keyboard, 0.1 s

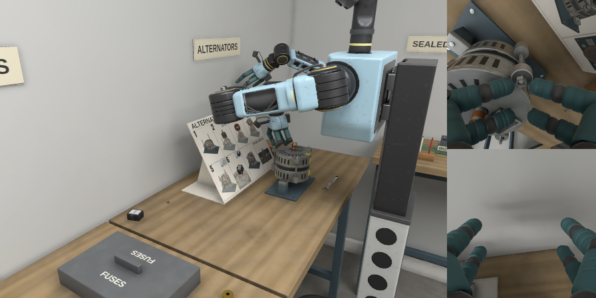R 108 235 1548, -62 61 49, 63 0 78, 87, tips 19 -52 131, 19 52 131, -19 52 131, -19 -52 131. L 214 424 1189, 16 99 4, -22 0 98, 12, tips 19 14 109, 19 -14 109, -19 -14 109, -19 14 109. Base. Camera 565, 0 34 94, 100 0 0

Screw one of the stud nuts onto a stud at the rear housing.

R> x1 L> a3 w3 q13
